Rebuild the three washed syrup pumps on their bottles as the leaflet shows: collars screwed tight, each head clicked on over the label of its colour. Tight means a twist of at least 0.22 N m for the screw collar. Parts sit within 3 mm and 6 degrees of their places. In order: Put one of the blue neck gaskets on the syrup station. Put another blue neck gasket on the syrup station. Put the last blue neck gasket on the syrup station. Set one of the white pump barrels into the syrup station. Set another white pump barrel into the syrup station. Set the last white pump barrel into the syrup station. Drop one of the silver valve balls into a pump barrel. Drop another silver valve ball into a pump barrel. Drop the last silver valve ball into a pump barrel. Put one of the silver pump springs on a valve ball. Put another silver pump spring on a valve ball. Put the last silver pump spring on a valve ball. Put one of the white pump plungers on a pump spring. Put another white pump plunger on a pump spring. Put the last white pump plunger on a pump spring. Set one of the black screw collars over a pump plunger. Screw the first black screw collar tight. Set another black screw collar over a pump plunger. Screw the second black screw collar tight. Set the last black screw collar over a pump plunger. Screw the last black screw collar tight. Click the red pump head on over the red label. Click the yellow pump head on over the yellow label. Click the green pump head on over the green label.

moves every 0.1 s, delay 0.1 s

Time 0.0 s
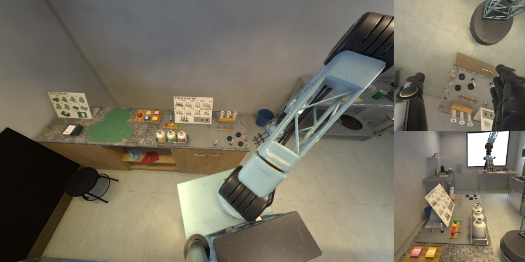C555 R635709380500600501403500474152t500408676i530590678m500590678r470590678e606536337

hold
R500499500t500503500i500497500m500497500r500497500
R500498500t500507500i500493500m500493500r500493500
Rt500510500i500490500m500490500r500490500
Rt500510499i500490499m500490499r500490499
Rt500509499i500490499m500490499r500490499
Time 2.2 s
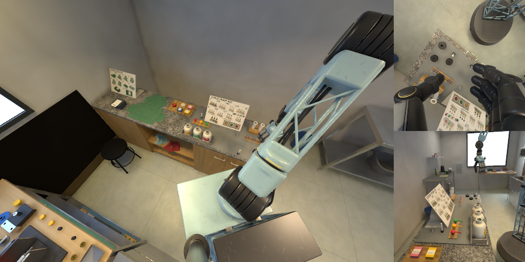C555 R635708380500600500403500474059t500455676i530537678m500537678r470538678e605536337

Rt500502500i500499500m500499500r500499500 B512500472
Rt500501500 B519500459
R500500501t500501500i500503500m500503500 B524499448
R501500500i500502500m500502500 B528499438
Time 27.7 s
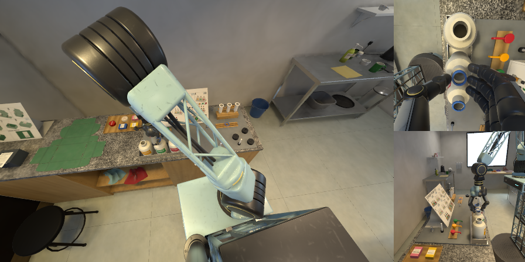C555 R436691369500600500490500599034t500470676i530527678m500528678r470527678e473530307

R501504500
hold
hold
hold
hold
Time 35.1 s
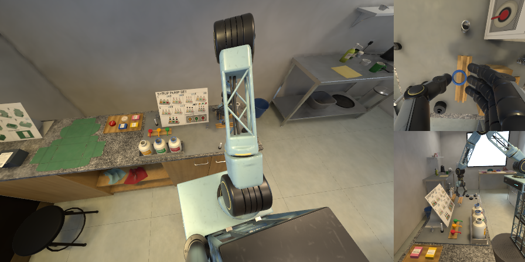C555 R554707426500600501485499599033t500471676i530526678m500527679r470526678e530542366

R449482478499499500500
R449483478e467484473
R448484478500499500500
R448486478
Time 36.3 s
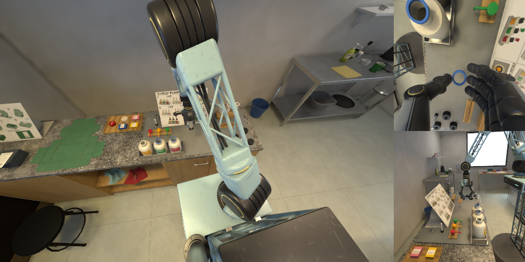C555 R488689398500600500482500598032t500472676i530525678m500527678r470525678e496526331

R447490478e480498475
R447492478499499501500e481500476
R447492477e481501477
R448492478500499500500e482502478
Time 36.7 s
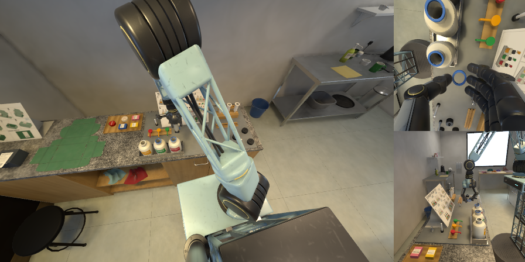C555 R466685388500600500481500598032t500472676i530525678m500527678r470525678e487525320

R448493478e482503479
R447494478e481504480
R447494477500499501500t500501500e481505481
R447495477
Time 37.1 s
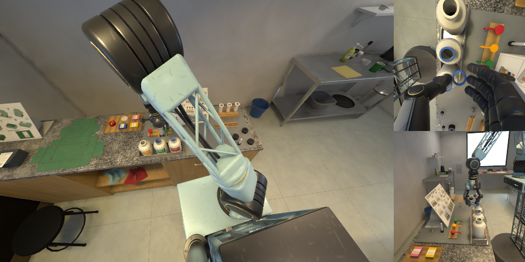C555 R443682379501600500480500598032t500472676i530525678m500527678r470525678e479527310

R451496479500499500500
R455498481500499500500
R463501484
R473505488
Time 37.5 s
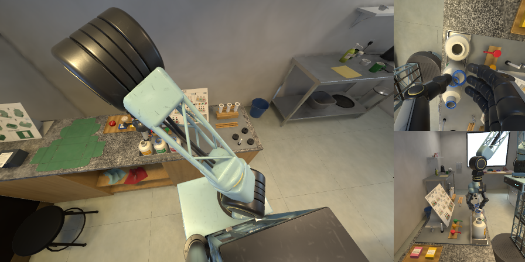C555 R422680369501600500479500598032t500471676i530525678m500526678r470525678e471530303

R484508493
R493510497500499501500
R499508499
R500503500
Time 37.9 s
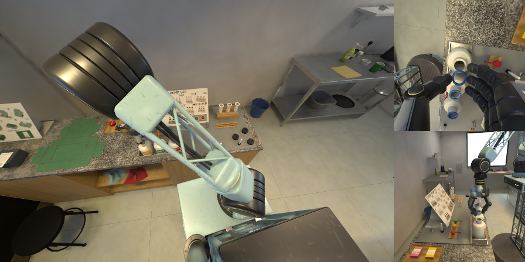C555 R414683366501600500478500598032t500471676i530525678m500526678r470525678e466533302

hold
hold
R501500501
hold
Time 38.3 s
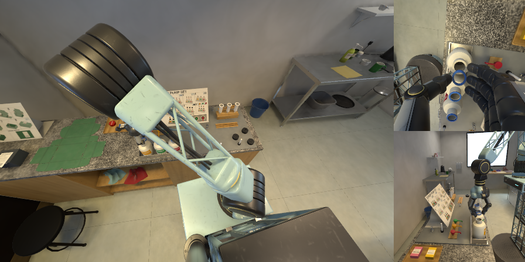C555 R414684366500600500478500598032t500471676i530525678m500526678r470525678e466534303

hold
hold
R497501499
R494504498
R492508498
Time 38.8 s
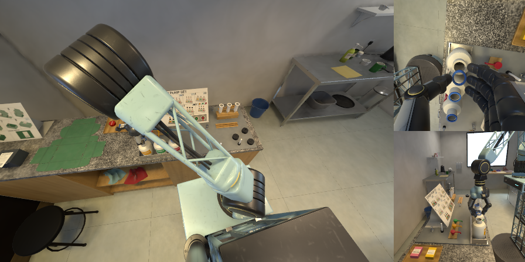C555 R413685366500600500478500598032t500471676i530525678m500526678r470525678e466534303

R492512498
R495512499
R498510499
R500508500
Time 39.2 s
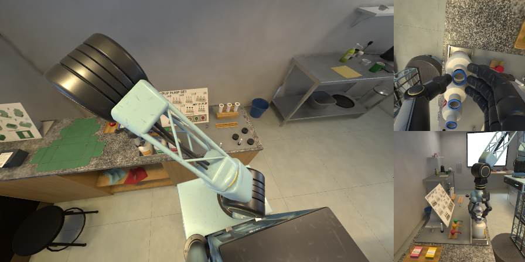C555 R411689365500600500478500598032t500471676i530525678m500526678r470525678e463537303

R501507500
hold
hold
hold
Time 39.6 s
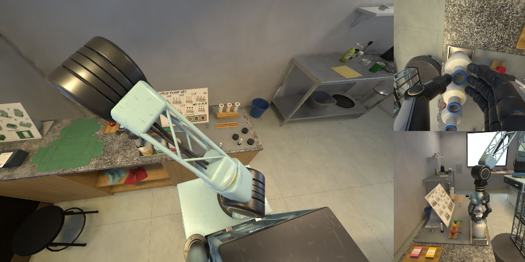C555 R411692365500600500478500598032t500471676i530525678m500526678r470525678e461538304

hold
R500501500t500501500
Rm500499500
R500501500t500499500m500501500
R500501500i500501500r500501500
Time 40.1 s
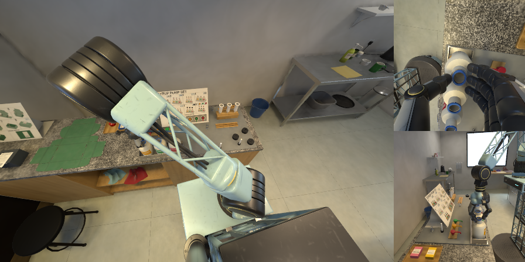C555 R411692365500600500478500598032t500471676i530525678m500527678r470525678e461538304

Rt500498500i500502500m500501500r500502500
R500498500m500501500
R501493500t500496500i500504500m500503500r500504500
R502489501t500494500i500507500m500507500r500508500
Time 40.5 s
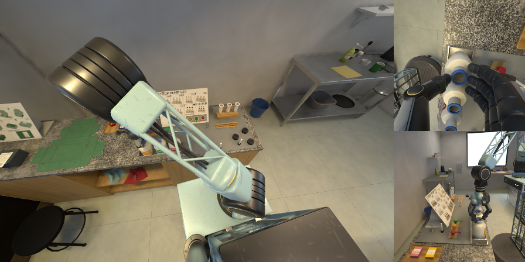C555 R410692365500600500478500598035t500470676i530527678m500528678r470526678e461538304

R511485507t500491500i500510500m500509500r500510500e509492498
R522484514t500493500r500508500e514489503
R535484522499500500500r500505500e519486510
R545486528
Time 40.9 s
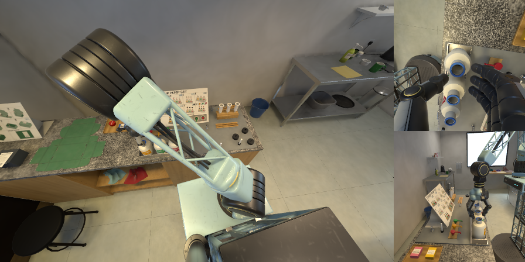C555 R415686368500600501478499597051t500462676i530536678m500536678r470535678e466535304

R549488531
R551490532
R551490532
R552491533
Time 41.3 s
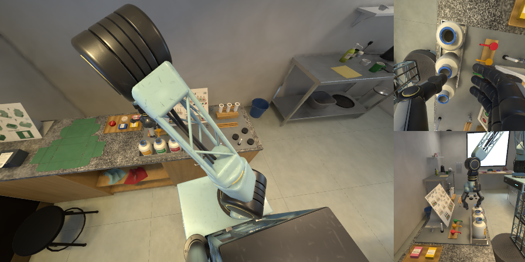C555 R434681380500600500478500598054t500460676i530537678m500538678r470537678e476529311

R552492533
R552493533e520496517
R552493534e519497517
R552493533e520498518
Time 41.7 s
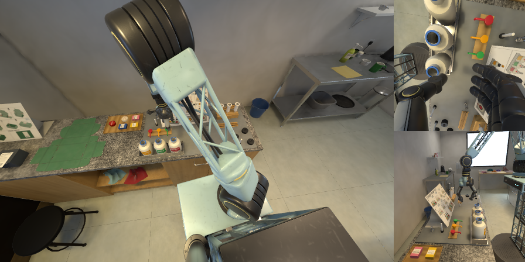C555 R456678394500600500478500597054t500460676i530537678m500538678r470537678e485526319

R552493533e520498520
R552494533e519500520
R552495534
R552496534
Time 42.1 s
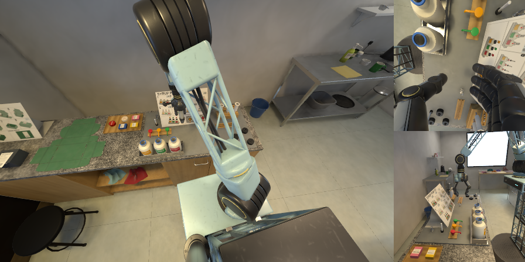C555 R478675409500600500478500597054t500460676i530537678m500538678r470537678e494525328

R552496533
R552496533
R552497533
R552498533e518509524
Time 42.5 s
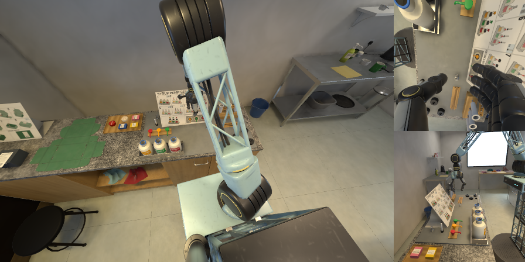C555 R500673423500600500478500597054t500460676i530537678m500538678r470537678e503527338

R552500533e517511525
R552500533e519512526
R553501534e521513527
R553502533e523515527
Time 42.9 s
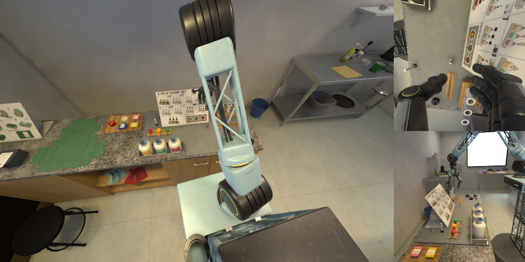C555 R522673437500600500478500597054t500460676i530537678m500538678r470537678e512531348

R551505533e523517527
R549507532e523519527
R544511528e521520526
R538515523e518520524
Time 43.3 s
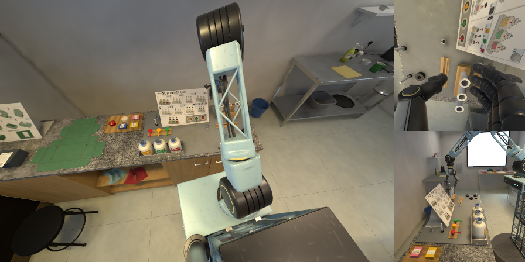C555 R544675451500600500478500597054t500460676i530537678m500538678r470538678e521538360

R525520515
R513522509
R504519503
R502512500
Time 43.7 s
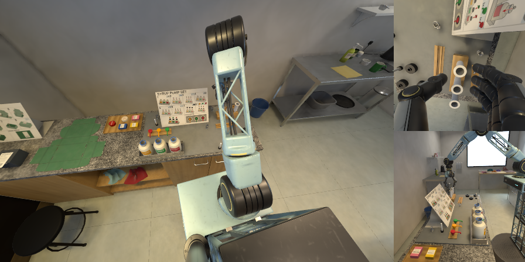C555 R555683458500600499478500597054t500460676i530537678m500538678r470538678e527546369

R500506499
hold
R499500500
hold
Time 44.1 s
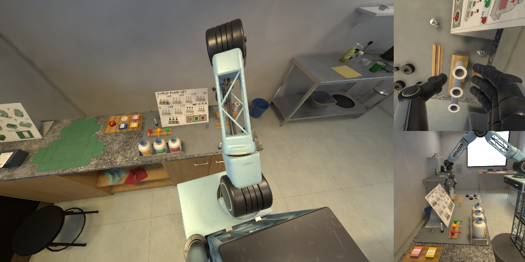C555 R556686459500600500478500598054t500460676i530537678m500538678r470538678e527548370

hold
R500504500500499500500
R500510500
R500516500
R500519500
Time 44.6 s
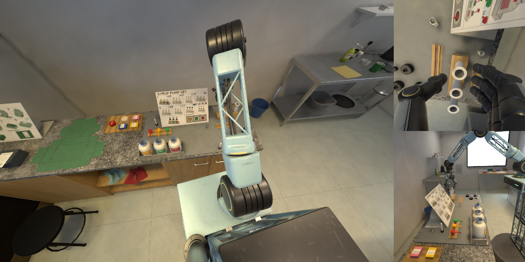C555 R556688459500600500477500597054t500460676i530537678m500538678r470538678e528549371

R500516500
R501511500
hold
R501502499
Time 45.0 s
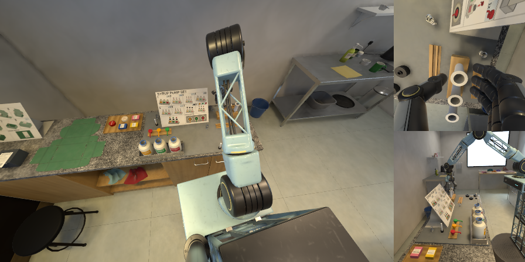C555 R556694459500600500477500597054t500460676i530537678m500538678r470538678e528552374

hold
hold
Rt500502500i500498500m500498500r500498500
Rt500506500i500495500m500494500r500495500
Rt500509500i500491500m500491500r500491500
